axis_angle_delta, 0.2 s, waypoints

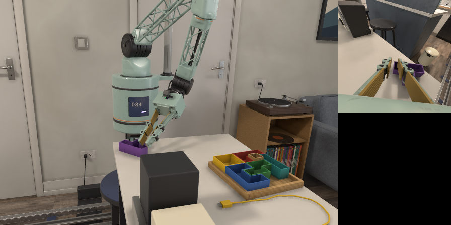R 637 -51 69, 53 -61 -59, -75 -66 1, 24. Camera 1596 -238 455, -93 27 -26, 27 96 3

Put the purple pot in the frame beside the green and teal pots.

position: 0.4 -0.5 -1.2; rotation: 0.54 -0.35 0.77 0.2
